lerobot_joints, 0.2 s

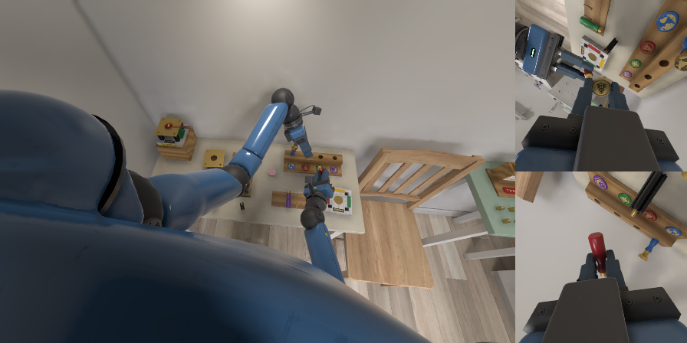R joints -33 -10 99 -61 -34 -159, 534 -51 924, 95 4 -30, -24 70 -68, 18. L joints -5 30 75 41 -108 133, 570 34 977, -16 -61 -77, 86 30 -42, 29. Torso joints 737. Base. Camera 89 26 1644, 43 19 -88, 41 -91 0
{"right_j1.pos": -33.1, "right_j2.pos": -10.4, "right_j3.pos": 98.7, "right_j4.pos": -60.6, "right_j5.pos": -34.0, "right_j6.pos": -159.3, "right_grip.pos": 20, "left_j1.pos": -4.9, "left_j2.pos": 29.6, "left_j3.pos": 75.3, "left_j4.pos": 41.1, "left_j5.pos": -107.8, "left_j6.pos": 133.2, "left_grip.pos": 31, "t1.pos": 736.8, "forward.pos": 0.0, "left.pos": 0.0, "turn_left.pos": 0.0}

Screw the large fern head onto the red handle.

{"right_j1.pos": -32.4, "right_j2.pos": -10.7, "right_j3.pos": 98.7, "right_j4.pos": -61.9, "right_j5.pos": -32.8, "right_j6.pos": -158.8, "right_grip.pos": 0, "left_j1.pos": -5.8, "left_j2.pos": 32.0, "left_j3.pos": 68.9, "left_j4.pos": 47.1, "left_j5.pos": -107.8, "left_j6.pos": 144.4, "left_grip.pos": 26, "t1.pos": 736.7, "forward.pos": 0.0, "left.pos": 0.0, "turn_left.pos": 0.0}
